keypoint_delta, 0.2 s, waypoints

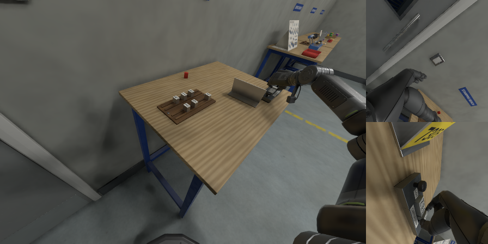R 537 308 622, 55 64 53, -73 6 68, 9, tips 16 31 124, 15 64 125, 7 45 63, -10 43 56, -22 42 51. L -251 1 127, 46 5 89, 87 -25 -44, 96, tips 15 12 123, 21 -106 124, 4 -106 125, -13 -107 122, -28 -104 102. Base. Camera 350, 7 71 70, 100 -10 0

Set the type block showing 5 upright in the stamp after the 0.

R499502498493500506505499495t500519494i504481493m500500500r500500500l501500501 L500500500500500499500500500
